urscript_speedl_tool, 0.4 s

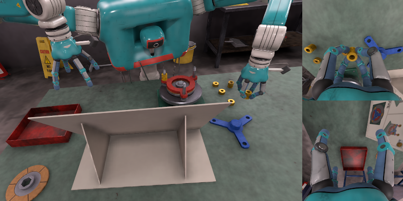R -266 266 465, 0 100 1, -67 1 -74, 126, tips 0 -73 123, 72 0 123, 0 72 123, -72 0 123. L 330 412 489, 0 100 1, 57 1 -82, 19, tips 0 17 123, 19 0 123, 0 -15 123, -14 0 122. Base. Camera 490, -6 64 76, 100 9 0

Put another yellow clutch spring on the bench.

speedl(in_tool([0.001, 0.000, 0.000, 0.00, 0.00, 0.00]), a=5) # right
rq_move(0) # right
set_thumb([0.000, 0.000, 0.000]) # right
set_index([0.000, 0.000, 0.000]) # right
set_middle([0.000, 0.000, 0.000]) # right
set_ring([0.000, 0.000, 0.000]) # right
speedl(in_tool([0.041, 0.034, 0.132, 0.00, 0.00, 0.00]), a=5) # left
rq_move(247) # left
set_thumb([0.000, 0.000, 0.000]) # left
set_index([-0.003, 0.000, -0.001]) # left
set_middle([0.003, -0.001, 0.001]) # left
set_ring([0.000, 0.000, 0.000]) # left
set_base([0.000, 0.000, 0.000])
